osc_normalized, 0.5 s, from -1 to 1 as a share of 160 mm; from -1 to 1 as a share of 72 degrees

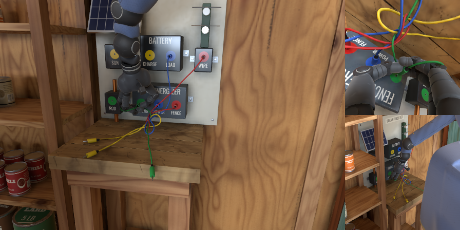R 832 59 856, 45 17 -88, -74 62 -26, 0, tips 0 -10 155, 15 1 156, -15 14 161. Camera 159 -465 1093, 83 48 -29, 50 -86 2

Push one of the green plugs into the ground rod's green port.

[0.070, 0.024, -0.002, 0.000, 0.000, 0.000, 1.00, 0.000, 0.000, 0.000, 0.000, 0.000, 0.000, 0.000, 0.000, 0.000]
